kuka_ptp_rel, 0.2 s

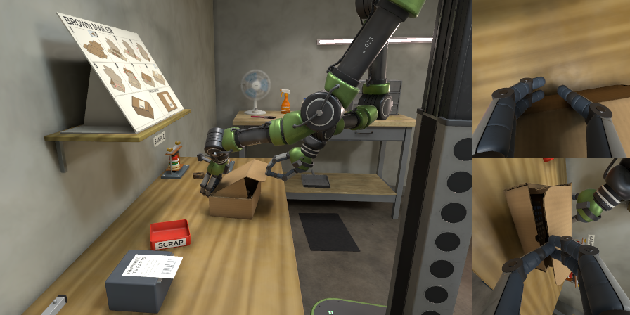R joints -53 -15 104 -17 -77 56, 415 3 141, 88 -1 -48, 48 -1 88, 0, tips 0 -3 144, 12 4 146, -12 4 145. L joints -11 22 54 46 -65 66, 635 36 62, 34 -7 -94, -20 -98 0, 19, tips 0 18 145, 12 -18 147, -12 -18 146. Torso joints 780. Base. Camera 287 1017 498, 23 -93 -28, -97 -24 -1

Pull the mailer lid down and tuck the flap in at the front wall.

R: PTP_REL {A1 -0.03, A2 0.24, A3 -1.03, A4 -0.51, A5 0.74, A6 0.19}
L: GRIP(20.7)
